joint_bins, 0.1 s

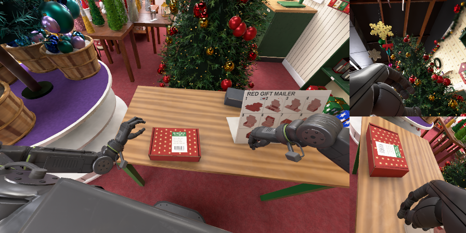R joints 46 69 -54 124 77 -65 -6, 417 -219 216, -9 -13 -99, 56 81 -16, 0, tips 12 46 101, 20 39 101, 3 41 104, -10 42 102, -23 44 92. L joints 20 79 -82 123 85 65 -16, 398 238 213, 77 -50 -39, -51 -12 -85, 21, tips 13 -22 105, 20 -56 105, 5 -56 105, -8 -34 55, -18 -33 50. Torso joints 799. Base. Head 15 52. Camera 125 20 683, 60 16 -78, 26 -97 0

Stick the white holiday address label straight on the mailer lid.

128 128 128 128 128 128 128 0 128 128 128 128 128 128 128 128 128 128 128 128 128 128 128 128 128 128 128 128 128 128 68 128 128 128 128 128 128 128 128 128 128 128 128 128 128 128 128 128 128 128 128 128
